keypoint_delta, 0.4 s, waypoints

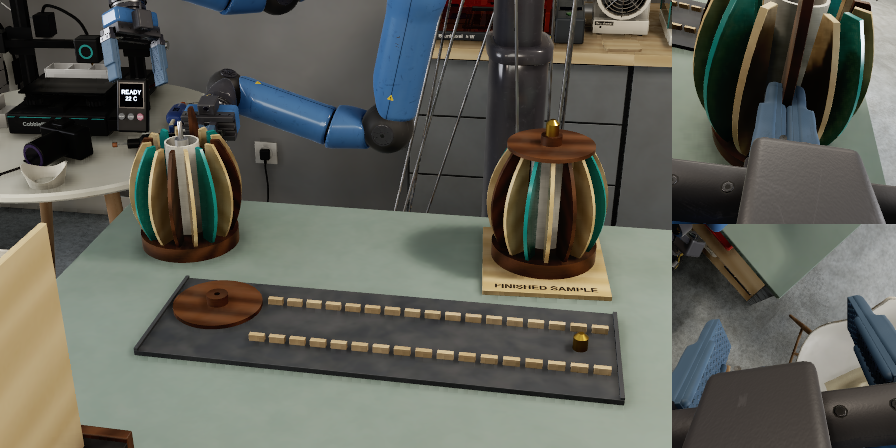R -378 521 1728, 14 85 -51, -66 -31 -69, 94. L -252 603 1555, -13 17 -98, -99 0 13, 5. Base. Camera 1593, -1 43 90, 100 2 0

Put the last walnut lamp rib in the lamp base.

R500500500 L498508493504502499494502500 B500500500
